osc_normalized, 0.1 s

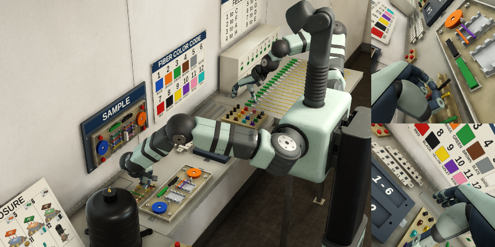R 428 -289 178, 0 0 -100, 100 0 0, 81, tips 13 -10 103, 18 89 104, 3 90 105, -11 90 102. L 553 233 33, 1 -3 -100, -26 97 -3, 0, tips 14 -32 90, 16 -46 91, 6 -37 58, -8 -34 51. Base. Camera -364 1410 1194, 46 -72 -52, -85 -52 -2

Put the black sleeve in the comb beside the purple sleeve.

[-0.001, -0.004, -0.001, 0.000, 0.000, 0.000, -1.00, 0.000, 0.000, 0.000, 0.000, 0.000, 0.000, 0.000, 0.000, 0.000, 0.000, 0.000, 0.000, -0.060, -0.048, 0.004, 0.004, -0.001, 0.212, 1.00, 0.000, 0.000, 0.000, 0.000, 0.000, 0.000, 0.000, 0.000, 0.000, 0.000, 0.000, 0.000, 0.000, 0.000, 0.000]
